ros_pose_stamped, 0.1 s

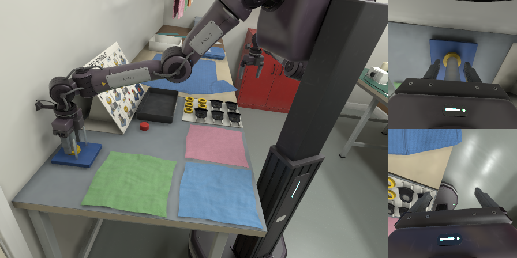R 494 -213 148, 0 0 -100, 0 -100 0, 110. L 224 723 49, 0 0 -100, 89 -46 0, 60. Base. Camera -538 678 606, 73 -41 -55, -42 -90 12
right_pose: {position: {x: 0.4944, y: -0.2130, z: 0.1478}, orientation: {x: 1.000, y: 0.000, z: -0.001, w: 0.001}}
right_gripper: {position: 0.1100}
left_pose: {position: {x: 0.2241, y: 0.7235, z: 0.0495}, orientation: {x: 0.855, y: 0.519, z: -0.002, w: 0.001}}
left_gripper: {position: 0.0602}
base: {forward: 0.0000, left: 0.0000, turn_left: 0.000}

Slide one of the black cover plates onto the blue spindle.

right_pose: {position: {x: 0.4944, y: -0.2130, z: 0.1478}, orientation: {x: 1.000, y: 0.000, z: 0.000, w: 0.000}}
left_pose: {position: {x: 0.2242, y: 0.7242, z: 0.0561}, orientation: {x: 0.855, y: 0.519, z: -0.001, w: 0.001}}
base: {forward: 0.0000, left: -0.0002, turn_left: 0.000}
